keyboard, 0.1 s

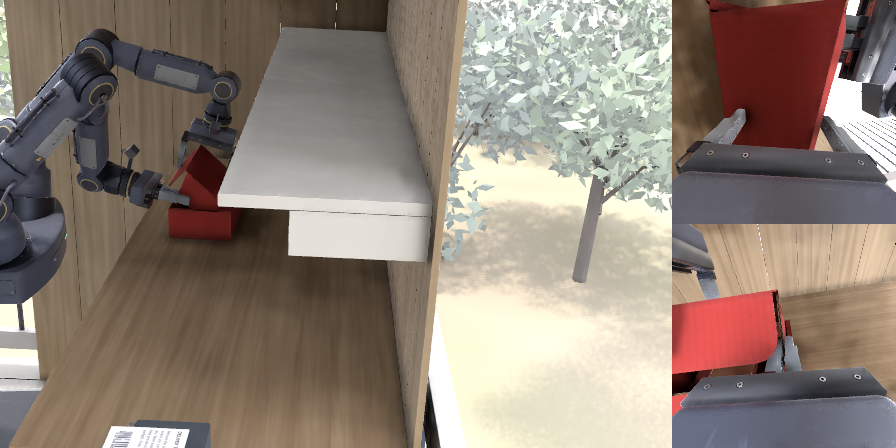R -326 739 1916, 97 22 -5, -6 4 -100, 2. L -298 703 2031, -25 97 1, -97 -25 3, 110. Base. Camera 836, 2 38 93, 100 -5 0

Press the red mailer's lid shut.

R> z12
